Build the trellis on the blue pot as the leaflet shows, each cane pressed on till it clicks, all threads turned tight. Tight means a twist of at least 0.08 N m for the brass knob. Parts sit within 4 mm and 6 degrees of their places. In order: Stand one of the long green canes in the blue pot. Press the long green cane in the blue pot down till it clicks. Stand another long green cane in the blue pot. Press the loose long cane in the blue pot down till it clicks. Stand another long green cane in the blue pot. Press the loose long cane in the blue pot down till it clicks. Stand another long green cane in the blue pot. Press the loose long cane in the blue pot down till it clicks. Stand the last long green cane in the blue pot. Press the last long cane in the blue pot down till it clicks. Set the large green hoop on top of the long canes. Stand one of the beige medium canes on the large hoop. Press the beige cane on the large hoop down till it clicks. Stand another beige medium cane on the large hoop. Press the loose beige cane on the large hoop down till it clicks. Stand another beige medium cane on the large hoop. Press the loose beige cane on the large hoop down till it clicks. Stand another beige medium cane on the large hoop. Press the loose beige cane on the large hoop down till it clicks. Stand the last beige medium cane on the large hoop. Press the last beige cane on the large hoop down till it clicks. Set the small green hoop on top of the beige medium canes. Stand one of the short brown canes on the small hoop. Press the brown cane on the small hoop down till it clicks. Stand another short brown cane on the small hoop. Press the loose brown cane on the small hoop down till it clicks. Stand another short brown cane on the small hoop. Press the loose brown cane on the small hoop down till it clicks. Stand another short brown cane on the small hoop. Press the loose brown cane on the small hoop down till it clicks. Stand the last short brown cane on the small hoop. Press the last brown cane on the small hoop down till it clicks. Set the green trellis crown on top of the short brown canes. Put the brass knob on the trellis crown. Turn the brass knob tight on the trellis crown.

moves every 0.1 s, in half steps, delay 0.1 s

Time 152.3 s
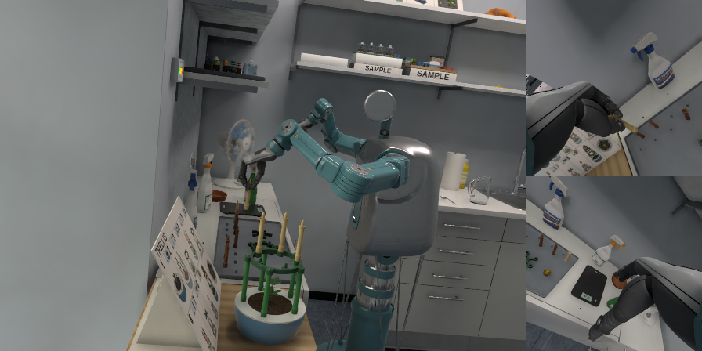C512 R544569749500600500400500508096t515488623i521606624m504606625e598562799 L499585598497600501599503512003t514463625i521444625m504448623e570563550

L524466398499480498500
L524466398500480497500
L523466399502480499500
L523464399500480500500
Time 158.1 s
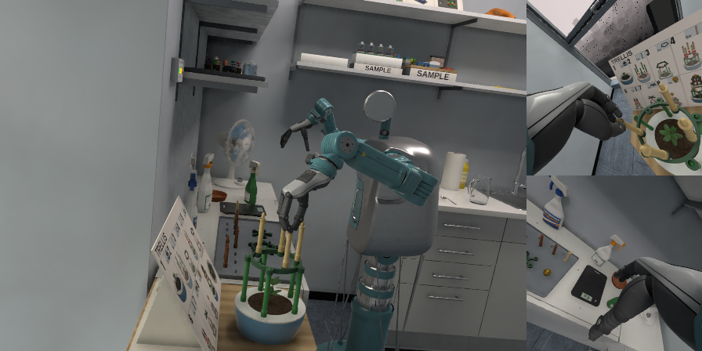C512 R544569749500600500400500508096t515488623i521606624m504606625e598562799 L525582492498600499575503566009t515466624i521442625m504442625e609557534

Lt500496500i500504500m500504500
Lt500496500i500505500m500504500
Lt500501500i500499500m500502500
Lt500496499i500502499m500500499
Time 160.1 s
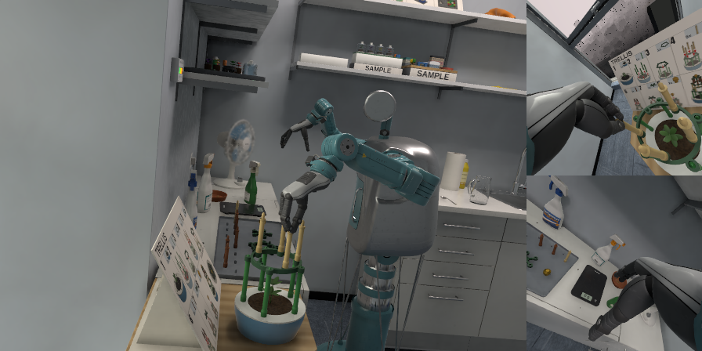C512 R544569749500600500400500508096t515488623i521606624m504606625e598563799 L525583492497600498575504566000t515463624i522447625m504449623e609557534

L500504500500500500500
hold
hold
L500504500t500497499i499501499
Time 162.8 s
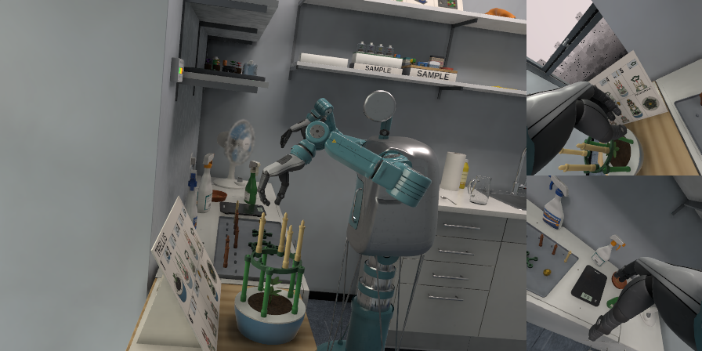C512 R544569749500600500400500508096t515488623i521606624m504606625e598562799 L514583551497600498591503541020t515471624i522435625m504436625e601559536

L478526608500522500500e449514512
L479526607500522500500e447512516
L480524609503522500500e445514520
L479526610502522499500e437518526
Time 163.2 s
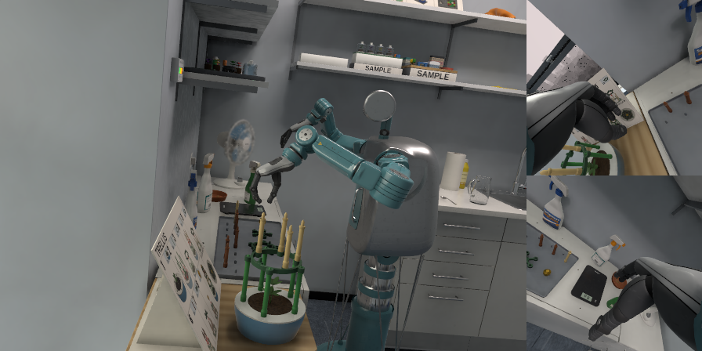C512 R544569749500600500400500508096t515488623i521606624m504606625e598562799 L509589574497600499596503526020t515471624i522435625m504436625e589562539

L478526608500522500500
L478526608500522500500
L479526607500522500500
L479526607500522500500
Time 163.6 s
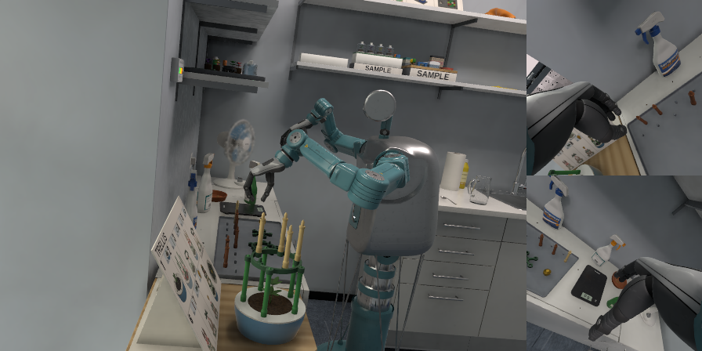C512 R544569749500600500400500508096t515488623i521606624m504606625e598562799 L505593594497600499599503512020t515471624i522435625m504436625e578566545

L478526608501522502500
L478526608503522500500e440516554
L479526607502522499500
L479524607500520500500
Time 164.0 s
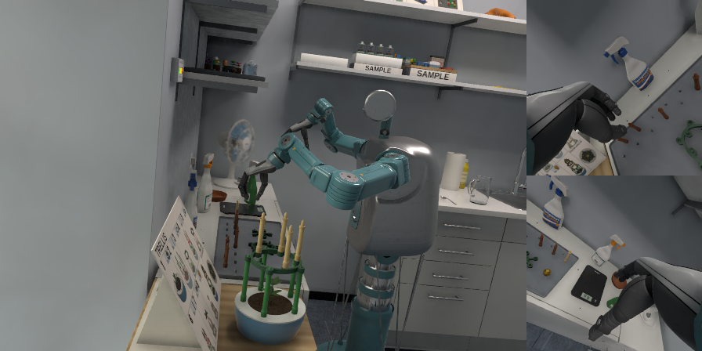C512 R544569749500600500400500508096t515488623i521606624m504606625e598562799 L500599617497600500600503496020t515471624i522435625m504436625e565571556

L479524610501518502500
L479526610501518502500
L480526609500518500500
L479526607500518500500e462508580
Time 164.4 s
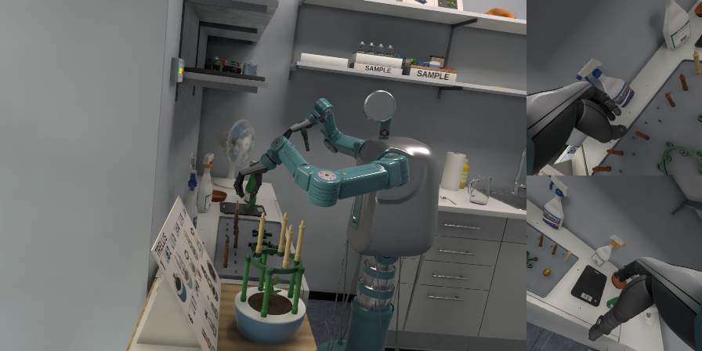C512 R544569749500600500400500508096t515488623i521606624m504606625e598562799 L495605643497600501598503480020t515471624i522435625m504436625e551575576

L478524608501516502500e467504584
L479524607501514502500e472506587
L480526604501512502500e478508588
L481528596501510502500
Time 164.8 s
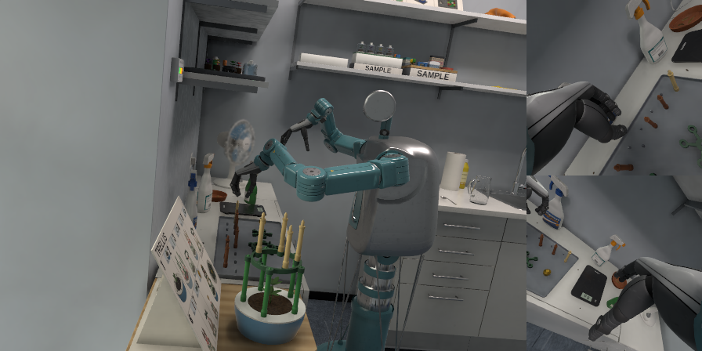C512 R544569749500600500400500508096t515488623i521606624m504606625e598562799 L491611666498600501595502470020t515471624i522435625m504436625e544576594

L486532572501508502500
L490532544
L496522518501502502500
hold
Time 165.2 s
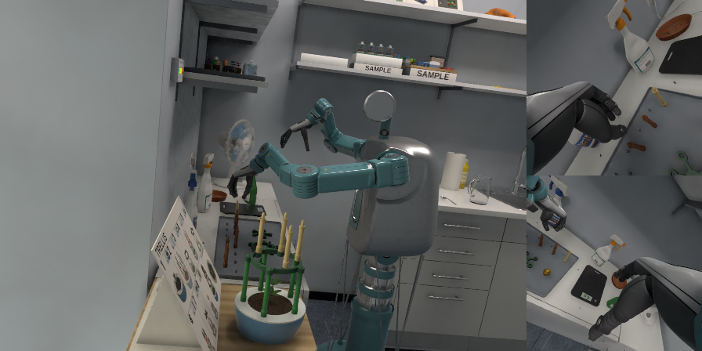C512 R544569749500600500400500508096t515488623i521606624m504606625e598562799 L488616679497600501594503465020t515471624i522435625m504436625e543578604

L500502500
L500500500500500500500
hold
B501495500
B503483500
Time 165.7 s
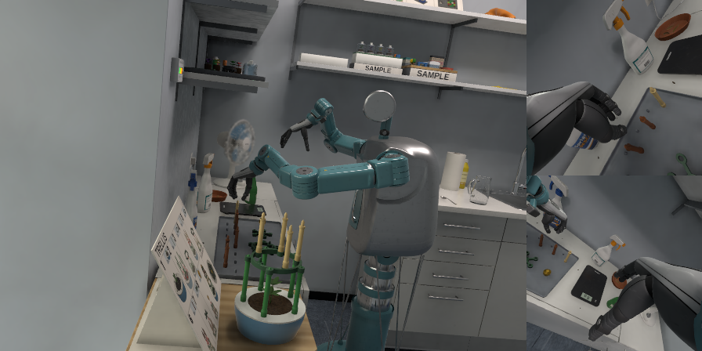C512 R544569749500600500400500508096t515488623i521606624m504606625e598562800 L488617680497600501594503465020t515471624i522435625m504436625e543579605

B505468500
B506457500
B507453500
B506457500
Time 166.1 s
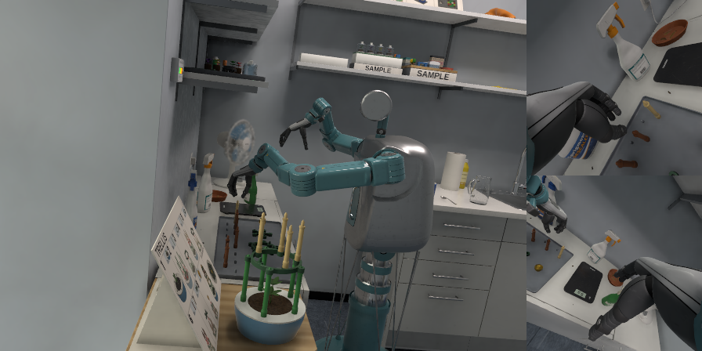C512 R543569761500600500400500508096t515488623i521606624m504606625e597562812 L487617692497600501594503465020t515471624i522435625m504436625e543579617

B505469500
B502486500
hold
hold
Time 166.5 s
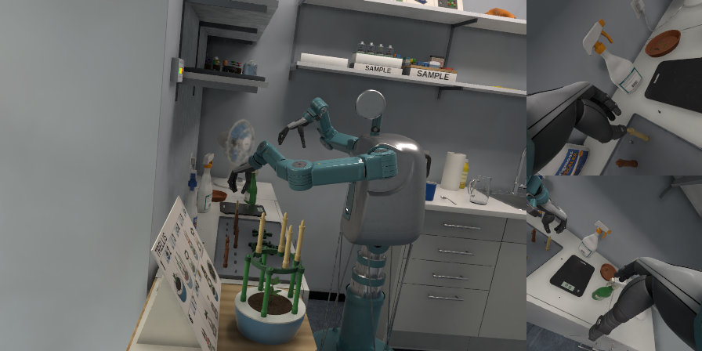C512 R542570776500600500400500508096t515488623i521606624m504606625e596562826 L486618707497600501594503465020t515471624i522435625m504436625e542579631

hold
hold
hold
hold
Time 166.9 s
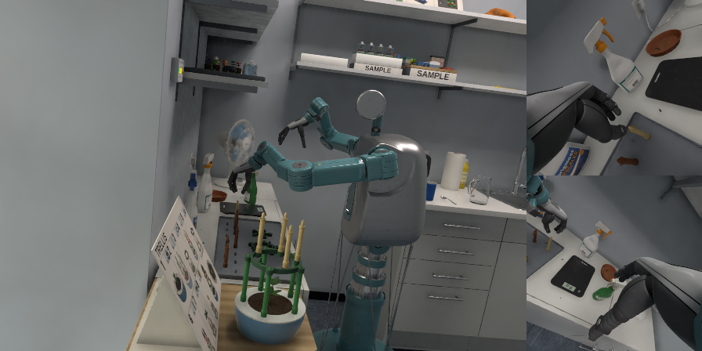C512 R542569775500600500400500508096t515488623i521606624m504606625e596562825 L486617706497600501594503465020t515471624i522435625m504436625e542579630

hold
hold
L500532500
L500562500
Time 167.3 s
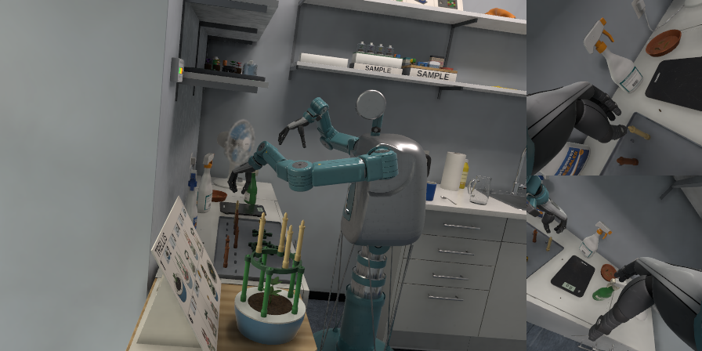C512 R542569775500600500400500508096t515488623i521606624m504606625e596562825 L486617706497600501594503465020t515471624i522435625m504436625e542579630

L500574500
L498564501
L500548500
L500528500
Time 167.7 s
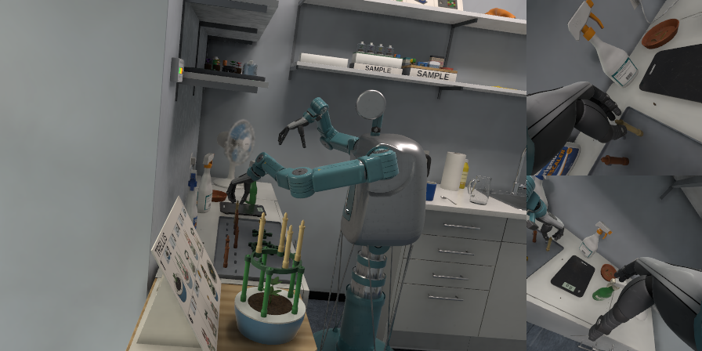C512 R542569775500600500400500508096t515488623i521606624m504606625e596562825 L486631706497600501594503465020t515471624i522435625m504436625e544586631

L500512500
hold
hold
hold
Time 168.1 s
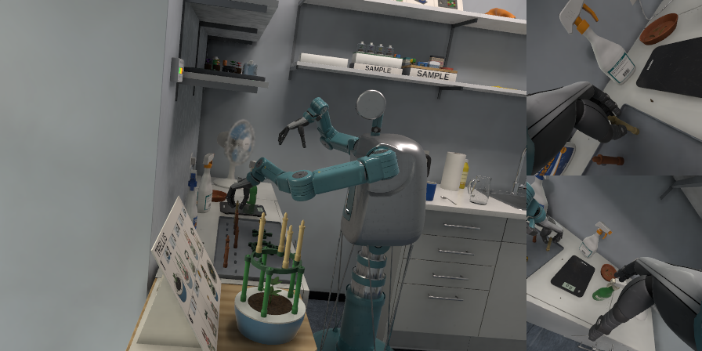C512 R542569775500600500400500508096t515488623i521606624m504606625e596562825 L486635706497600501594503465020t515471624i522435625m504436625e545588631

hold
hold
L500498497
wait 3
Lt500497501i500503500m500504500
hold
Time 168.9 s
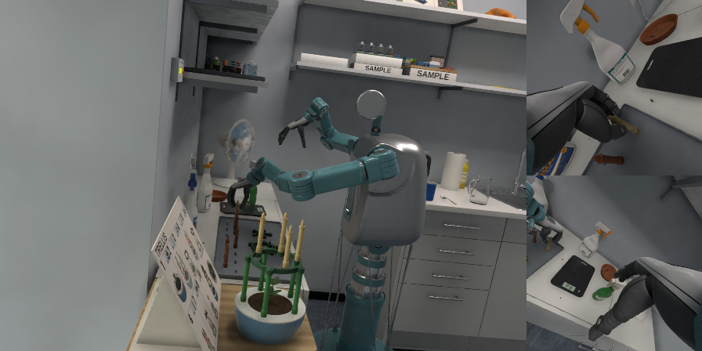C512 R542569775500600500400500508096t515488623i521606624m504606625e596562825 L486634706497600501594503465020t515471624i522436625m504436625e545588631

Lt500496500i500503500m500504499
Lt501494500i500503500m500505499
Lt501493499i500503500m500505499
Lt501494499i500504500m500505499
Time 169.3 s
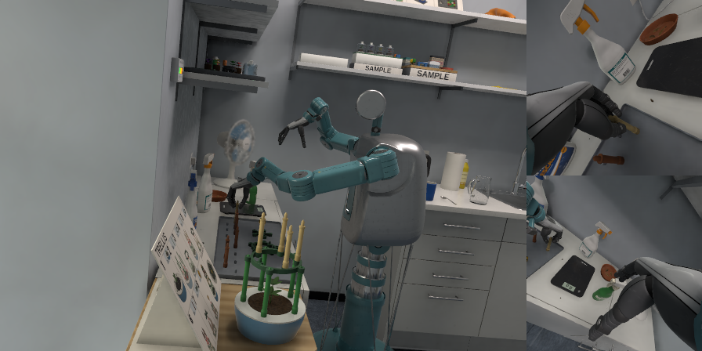C512 R542569775500600500400500508096t515488623i521606624m504606625e596562825 L486634706497600501594503465012t515467625i522439625m504441625e545588631

Li500504499m500505498
Lt500494499i500505499m500505498
Lt500491498i499506498m500506497
Lt499491498m500506497
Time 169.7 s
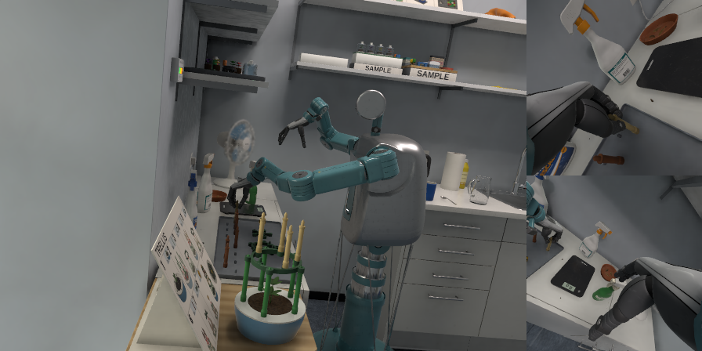C512 R542569775500600500400500508096t515488623i521606624m504606625e596562825 L486634706497600501594503465004t516463625i522443625m504445624e545588631

Lt499490497m500506497
Lt498491497
Li500505498m501506497
L500486500
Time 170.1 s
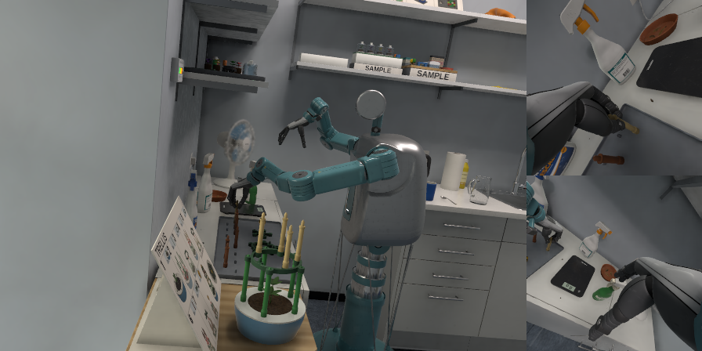C512 R542569775500600500400500508096t515488623i521606624m504606625e596562825 L486634706497600501594503465003t515462625i521443625m503446623e545588631

L500460500
L500432490e488462487
L501412474498496501500
L505414449500492500500
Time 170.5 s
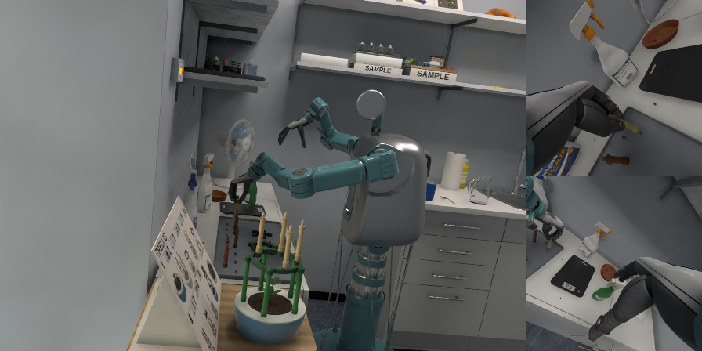C512 R542569775500600500400500508096t515488623i521606624m504606625e596562825 L486627705497600501594503465003t515463625i522443625m504447623e543584630

L510430426500488500500
L512452405499486498500
L512468395499484498500
L512480392502482499500e526490414
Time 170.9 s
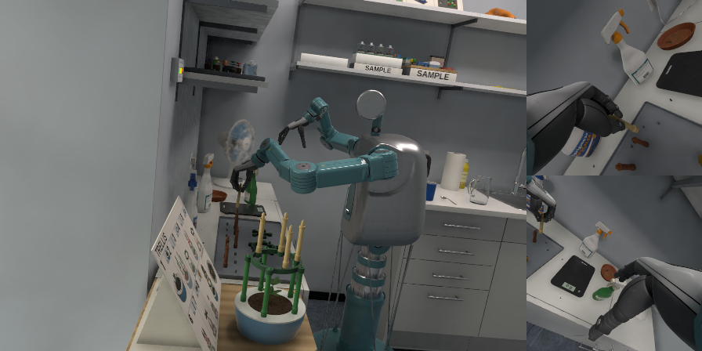C512 R542569775500600500400500508096t515488623i521606624m504606625e596562825 L488612690496600501596504472003t515463625i522443625m504447623e544578617

L514486391502482499500e532488415
L514486391499480498500
L514486391499480498500
L512486392499480498500
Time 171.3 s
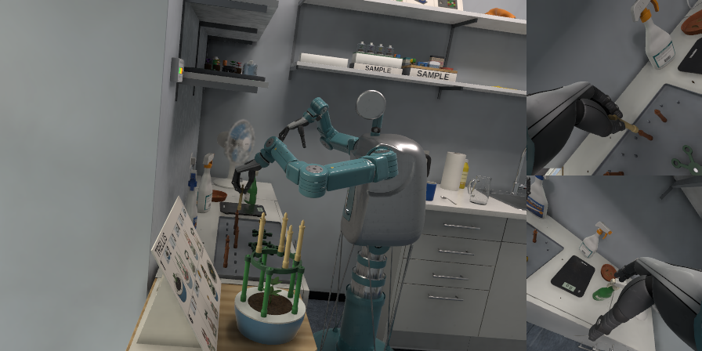C512 R542569775500600500400500508096t515488623i521606624m504606625e596563825 L491607664497600501599503487003t515463625i522443625m504447623e553575595

L511484390500480500500
L512486392499480498500
L514486391499480498500e556478437
L514486391502480499500
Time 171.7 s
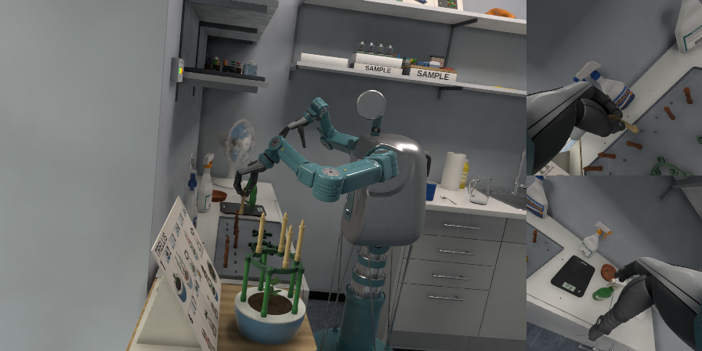C512 R542569775500600500400500508096t515488623i521606624m504606625e596563825 L494604641497600500600503502003t515463625i522443625m504447623e564572581

L511484390502482499500
L511486393499484498500
L512486397499486498500
L511488410500490500500
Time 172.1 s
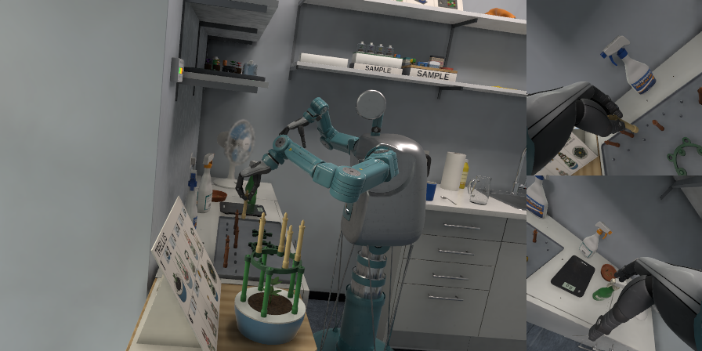C512 R542569775500600500400500508096t515488623i521606624m504606625e596562825 L497601618497600500599502515003t515463625i522443625m504447623e577569571

L510490429500492500500
L506494454
hold
L499500496
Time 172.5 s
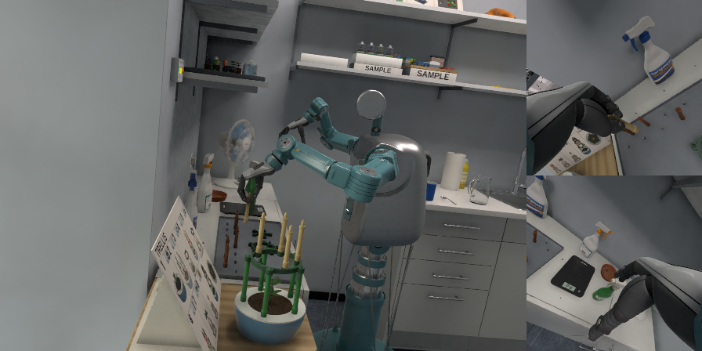C512 R542569775500600500400500508096t515488623i521606624m504606625e596562825 L499599605498600501598502519003t515463625i522443625m504447623e583567568

hold
hold
B500501500
B499510500
B496525500
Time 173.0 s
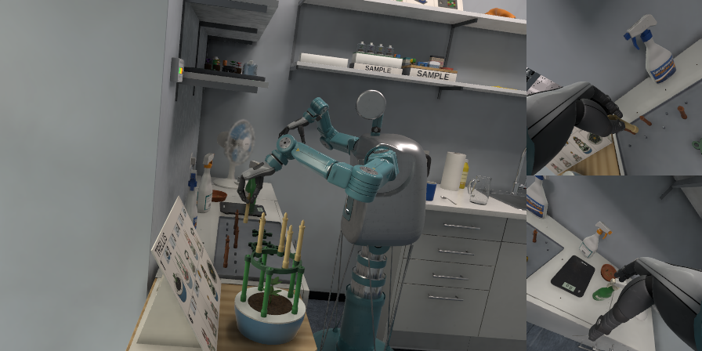C512 R542569774500600500400500508096t515488623i521606624m504606625e596562824 L499599604498600500598502519003t515463625i522443625m504447623e583567566

B494539501
L501502492 B493546501
B494546501
B495538500
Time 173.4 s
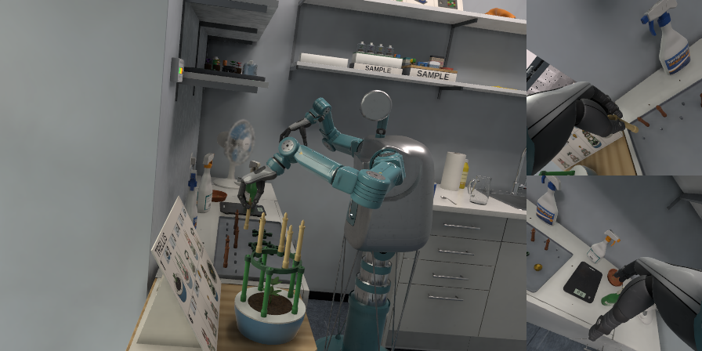C512 R543569754500600500400500508096t515488623i521606624m504606625e597562805 L500599584498600501598502520003t515463625i522443625m504447623e584567547

B497523500
hold
hold
hold
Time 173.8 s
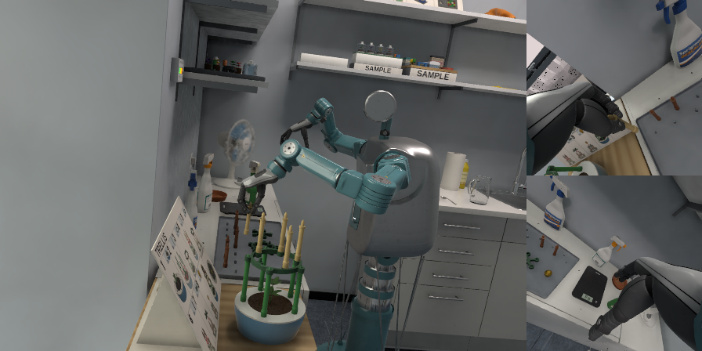C512 R543569749500600500400500508096t515488623i521606624m504606625e597562799 L500599578498600500598502520003t515463625i522443625m504447623e584567541

hold
hold
hold
hold
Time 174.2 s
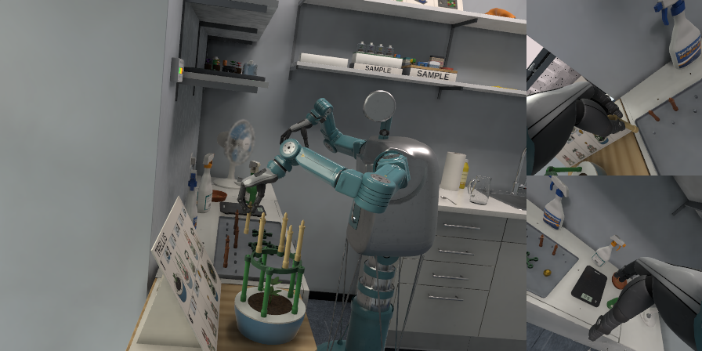C512 R543569749500600500400500508096t515488623i521606624m504606625e597562799 L500599578498600500598502520003t515463625i522443625m504447623e584567541

L500472497
L501442492
L501416482500498500500
L504404468500494500500
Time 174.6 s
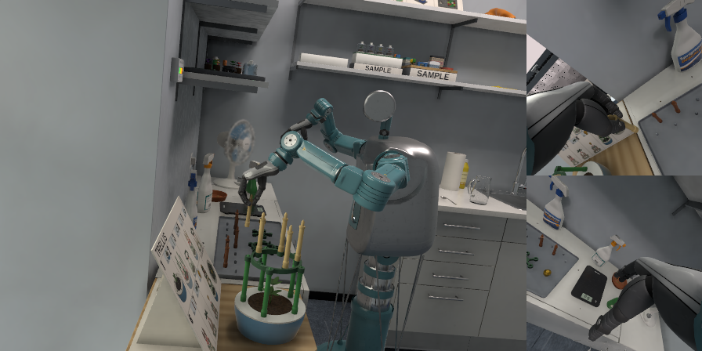C512 R543569749500600500400500508096t515488623i521606624m504606625e597562799 L501589576498600500598502520003t515463625i522443625m504447623e583565542

L507406448500490500500
L508416430500488500500
L511432413500486500500
L511446403500484500500
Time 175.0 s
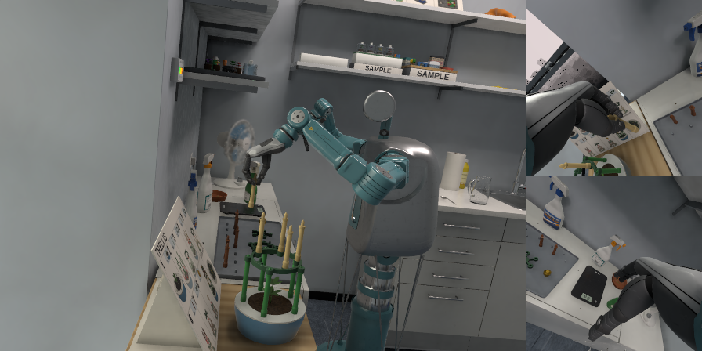C512 R543569749500600500400500508096t515488623i521606624m504606625e597562799 L502571562497600501596502528003t515463625i522443625m504447623e584560541

L513458396500482500500
L512462395500480500500
L512466392499480498500
L512468392500482500500
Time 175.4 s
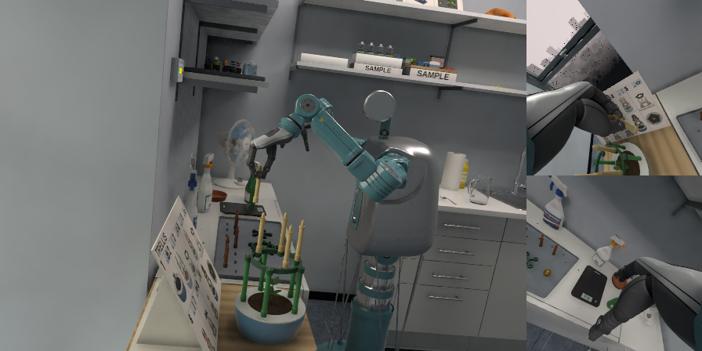C512 R543569749500600500400500508096t515488623i521606624m504606625e597562799 L505562540498600501591502541003t515463625i522443625m504447623e586558540

L512470392500482500500e502480499
L512474392499482498500
L512484392497482500500
L511502393498484501500
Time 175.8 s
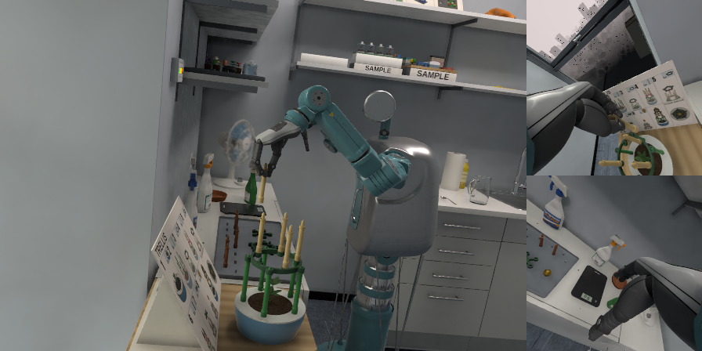C512 R543569749500600500400500508096t515488623i521606624m504606625e597563799 L508557517498600501585501553003t515463625i522443625m504447623e585554541

L511532400498486501500
L509560414498488501500
L506582436497492500500
L503590460498494501500
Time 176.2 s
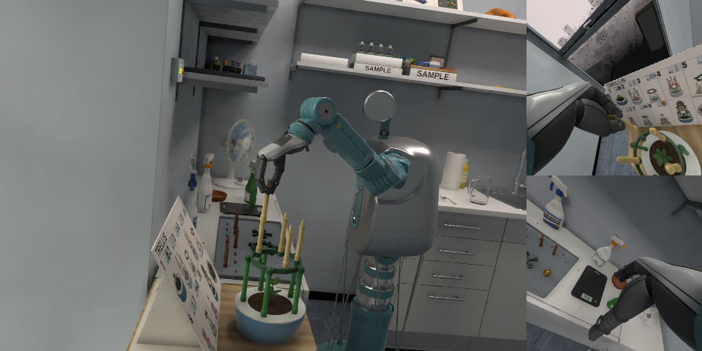C512 R543569749500600500400500508096t515488623i521606624m504606625e597563799 L510568499498600501580501559003t515463625i522443625m504447623e587556540

L501580482
L501560494500500500500
L500534500
hold
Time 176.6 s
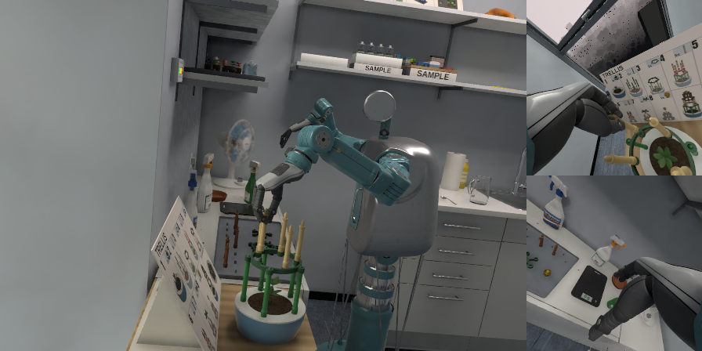C512 R543569749500600500400500508096t515488623i521606624m504606625e597563799 L510582496498600501580501560003t515463625i522443625m504447623e592560538

hold
hold
hold
L500506497500500497500
L500512497502498496500
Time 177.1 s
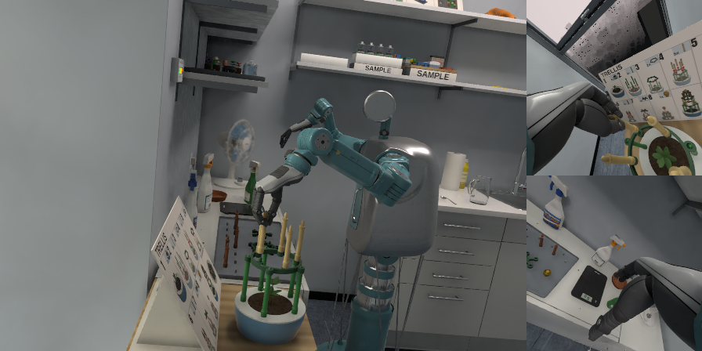C512 R543569749500600500400500508096t515488623i521606624m504606625e597563799 L510582496499600501580500560003t515463625i522443625m504447623e592560538

L500516497
L500518500499500498500
L500518500
L500516500
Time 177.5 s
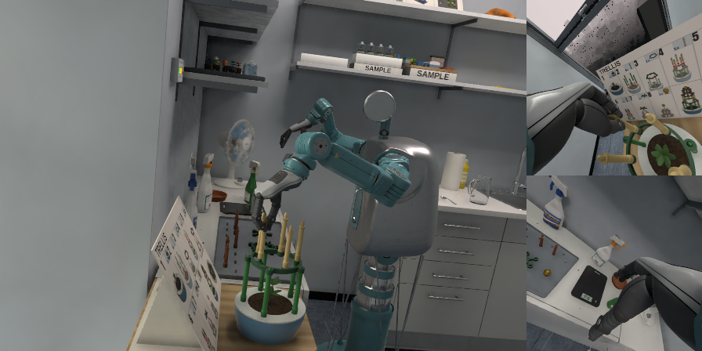C512 R543569749500600500400500508096t515488623i521606624m504606625e597563799 L510585496500600501579499561003t515463625i522443625m504447623e592560538

hold
L500502500
hold
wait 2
Lt498498499i500503499m500504498
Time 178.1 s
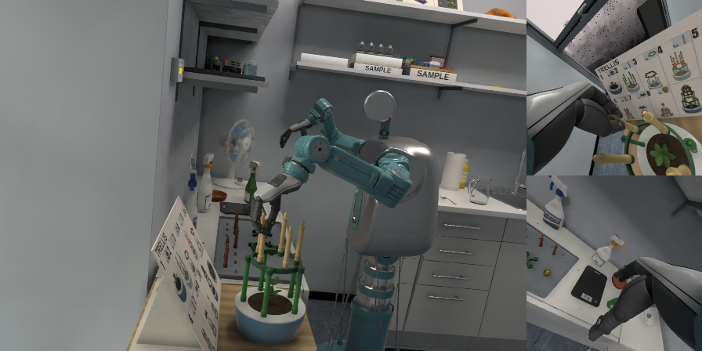C512 R543569749500600500400500508096t515488623i521606624m504606625e597563799 L510587496500600501579499561003t515463625i522443625m504447623e593561538

L500498500t499499500i500501500m500501500
Lt501500500i500499500m500499500
L500496500t501500500i500498500m500498500
Lt500501500i500498500m500498500
